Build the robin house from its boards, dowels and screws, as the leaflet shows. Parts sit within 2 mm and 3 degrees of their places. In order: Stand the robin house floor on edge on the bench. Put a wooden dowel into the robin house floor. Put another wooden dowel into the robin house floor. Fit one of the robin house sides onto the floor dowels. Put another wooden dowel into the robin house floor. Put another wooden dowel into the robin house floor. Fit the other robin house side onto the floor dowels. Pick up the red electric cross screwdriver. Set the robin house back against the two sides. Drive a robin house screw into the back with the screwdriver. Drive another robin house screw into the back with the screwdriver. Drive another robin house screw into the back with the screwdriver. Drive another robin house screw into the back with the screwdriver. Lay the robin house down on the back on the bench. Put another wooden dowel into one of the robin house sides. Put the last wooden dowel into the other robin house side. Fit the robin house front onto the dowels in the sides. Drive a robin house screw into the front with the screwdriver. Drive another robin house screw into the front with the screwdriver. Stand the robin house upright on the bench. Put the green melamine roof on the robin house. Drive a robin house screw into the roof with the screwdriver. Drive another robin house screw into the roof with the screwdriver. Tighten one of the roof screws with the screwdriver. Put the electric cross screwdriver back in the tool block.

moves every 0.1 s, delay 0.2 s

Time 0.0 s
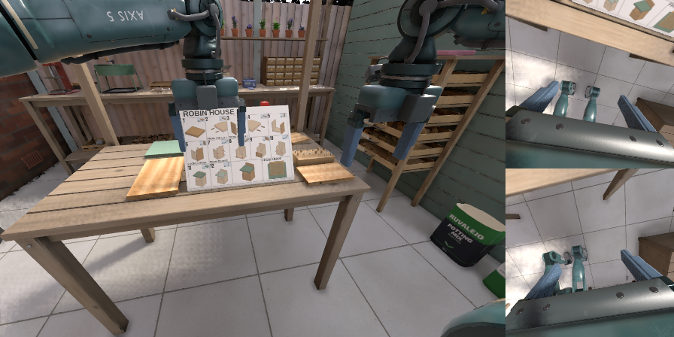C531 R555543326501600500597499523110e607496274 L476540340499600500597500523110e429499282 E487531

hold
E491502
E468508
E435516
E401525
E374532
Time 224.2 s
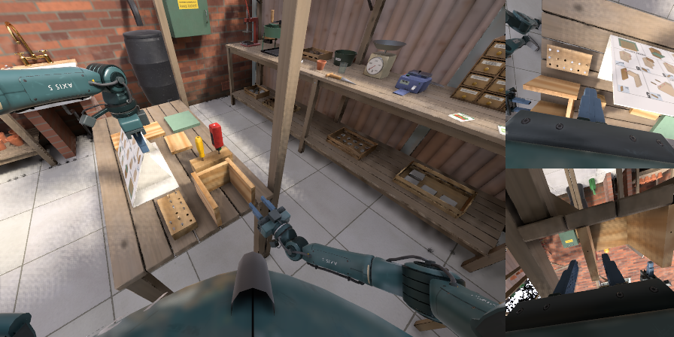C544 R498642353441499581419498441045e582600273 L411590366500600501442499581000e392523293 E500544

R518479476502481477500e553463503
R519476475503478474500
R516477477504478474500
R516477480505479474500e534456502
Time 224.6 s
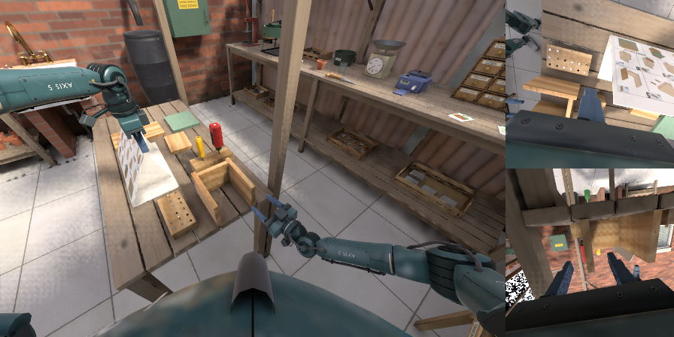C544 R503637348431509572430513430068e595590277 L411590366500600501442499581000e392523293 E500544

R516478480505479474500e529457501
R517478479506479474500e525467494
R518477479507478474500e523475487
R519477480507479475500
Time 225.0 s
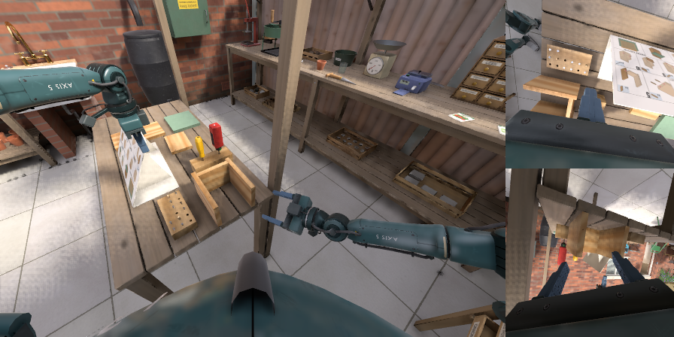C544 R510628339420533550463539416080e610573277 L411590366500600501442499581000e392523293 E500544

R519475478507477475500
R521475479508477475500
R521476479507476476500
R521476480507476477500
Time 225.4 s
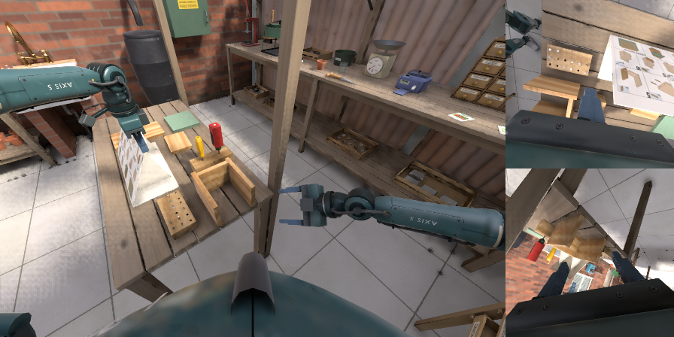C544 R518618330425558531507554416080e618561273 L411590366500600501442499581000e391523293 E500544

R522475480507476477500
R521476481506476478500
R521476482505475478500
R521477482504475478500
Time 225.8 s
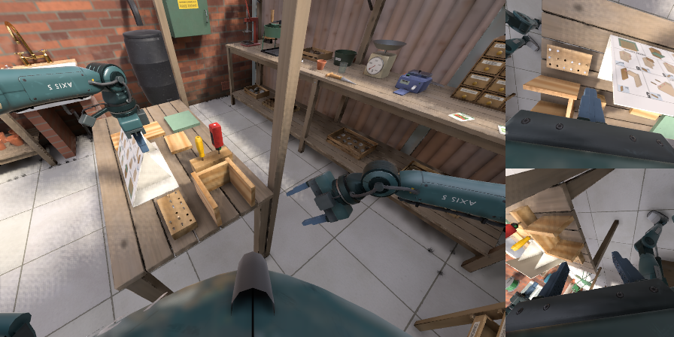C544 R528608321440579516552553433080e622550272 L411590366500600501442499581000e391523293 E500544

R522477483504475478500
R521477483503475478500
R520477484502476479500e494482512
R519479486501477480500e493482513
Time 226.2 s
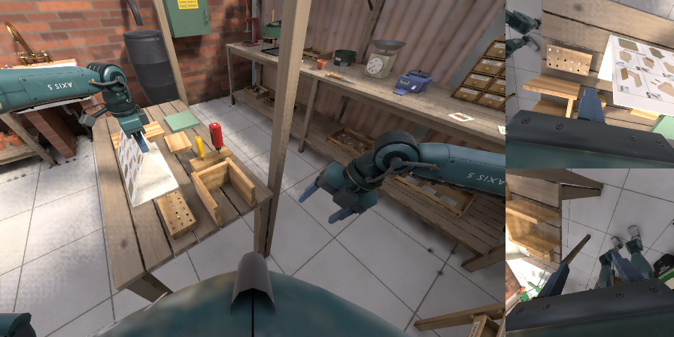C544 R538599314465593505586534462080e622543273 L411590366500600501442499581000e392523293 E500544

R516482488500480482500
R512487492500486487500
R507493495500492493500
R503497498500497497500
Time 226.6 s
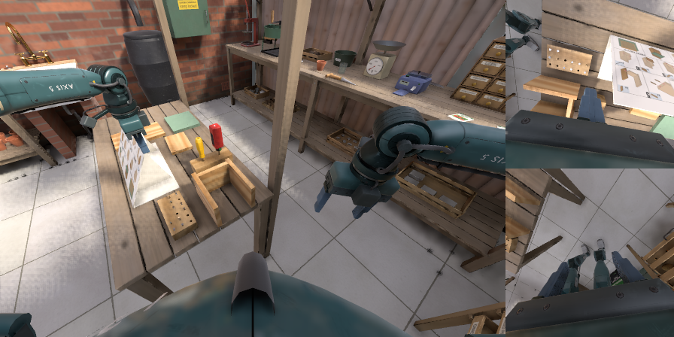C544 R546591308492600501599508493080e619538278 L411591366500600501442499581000e392524294 E500544

hold
hold
hold
hold
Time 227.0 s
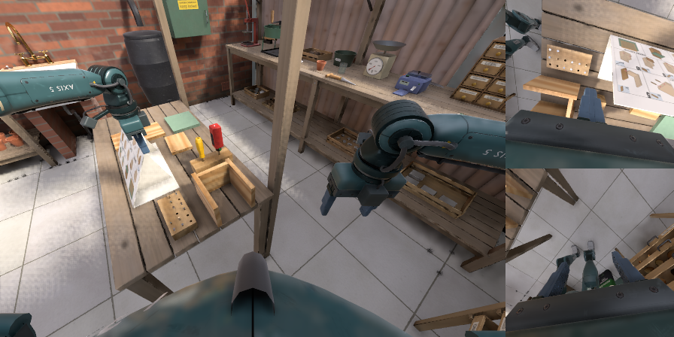C544 R548589307499600500600501500080e619537279 L411591366500600501442499581000e391524294 E500544

B502499500
B508495499
B518488496
B529481494
B538474492
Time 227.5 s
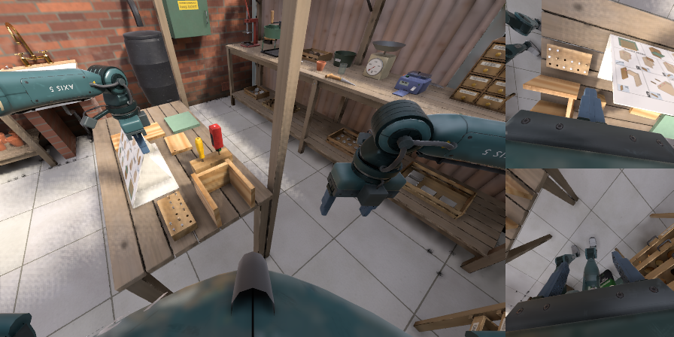C544 R548589307499600501600501500080e619537280 L411591366500600501442499581000e392524294 E500544

B545469491
B549467490
B553465490
B553465490
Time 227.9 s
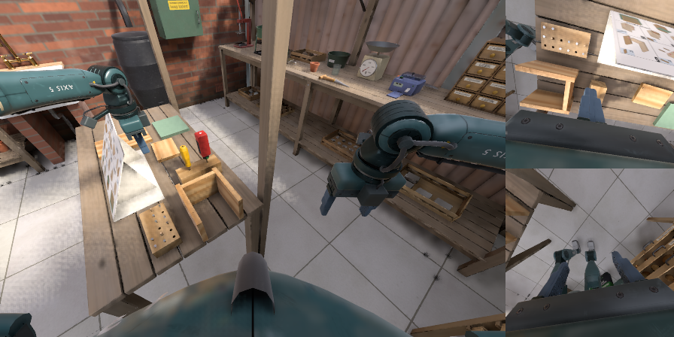C544 R548589307499600500600501500080e619537279 L411591366500600501442499581000e392524293 E500544

B550466490
B545469490
B538474492
B530480494
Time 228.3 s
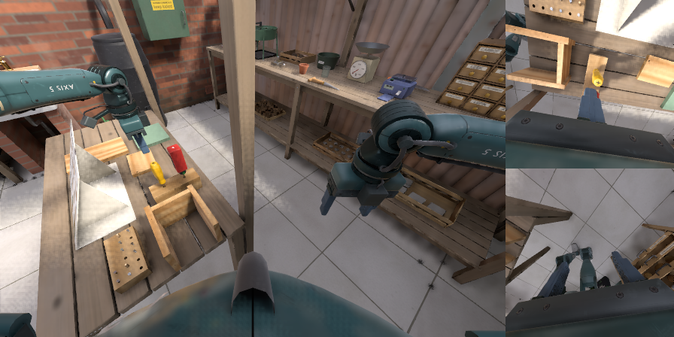C544 R548589307499600500600501500080e619537279 L411591366500600501442500581000e392524293 E500544

B520487496
B509494498
hold
hold
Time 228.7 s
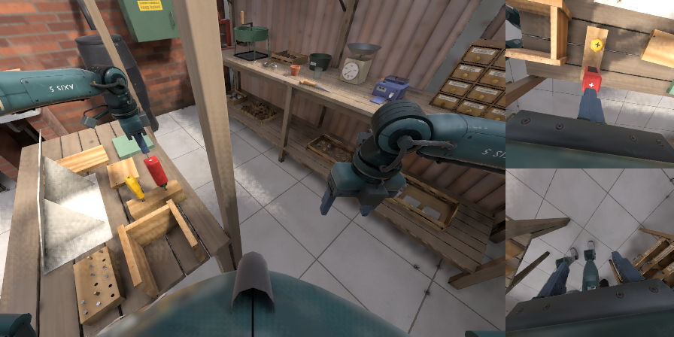C544 R548589306499600500600501500080e618537278 L411591366500600500442500581000e391524293 E500544

hold
hold
hold
hold
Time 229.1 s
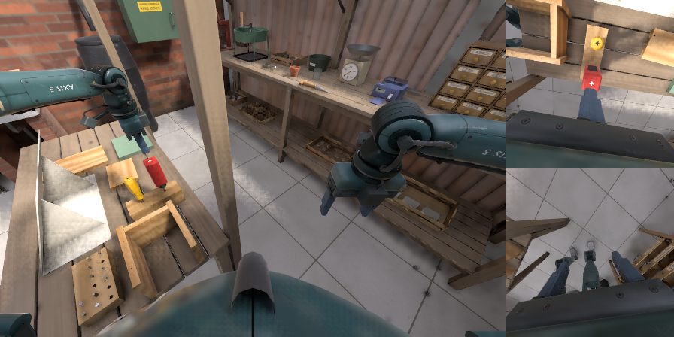C544 R548589307499600500600501500080e619537279 L411591366500600501442499581000e392524294 E500544

hold
hold
L499501500500499500540
L498502500500498500540
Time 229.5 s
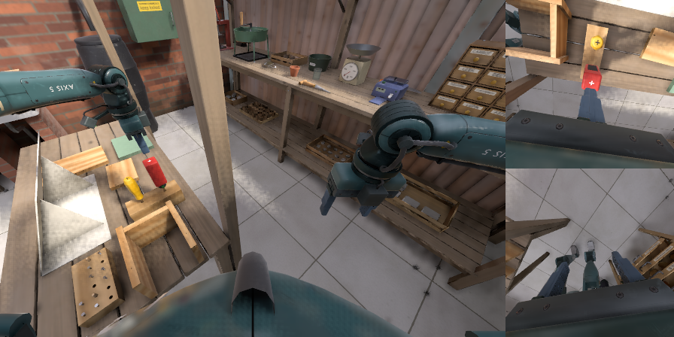C544 R548589307499600500600501500080e619537279 L411591366500600501442499581000e392524293 E500544

L497504499499498500540
L497504499499497500540
L498504499500497500540
L498503500500498500540
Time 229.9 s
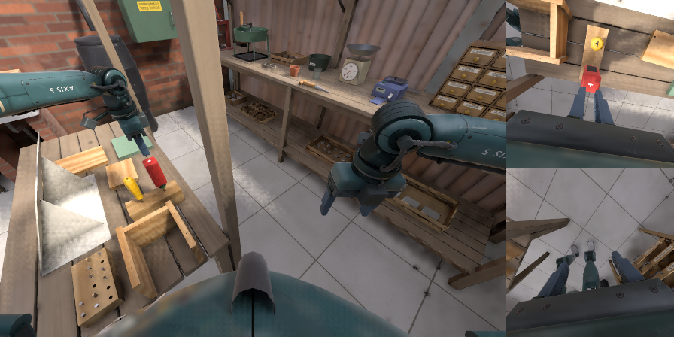C544 R548589307499600500600501500080e619537279 L410592366500600500440500580021e391524294 E500544

L499502500500499500540
hold
hold
hold
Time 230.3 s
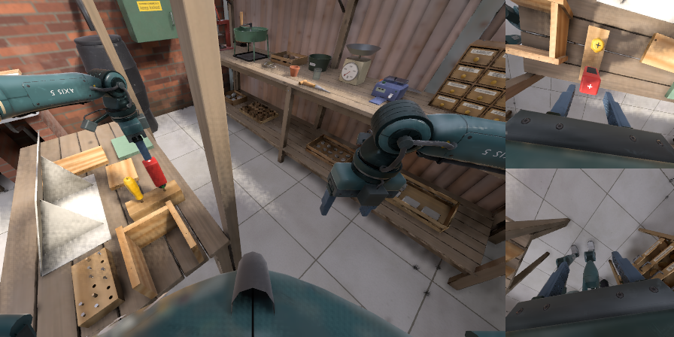C544 R548589307499600500600501500080e619537279 L410593366500600500437500578057e391525294 E500544

hold
hold
L499503500500500500493
L499508500
